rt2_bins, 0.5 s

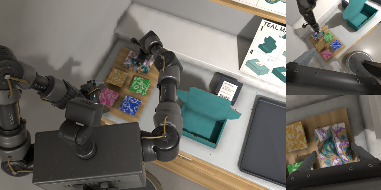R 704 -195 53, 16 30 -94, 87 -49 -1, 110. L 338 -33 380, 38 -42 -82, -92 -13 -36, 110. Base. Camera -246 -210 1574, 43 1 -90, -9 -99 -5

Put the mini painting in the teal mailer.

0 128 128 123 128 128 128 35 128 128 128 128 128 128 0 128 128 128
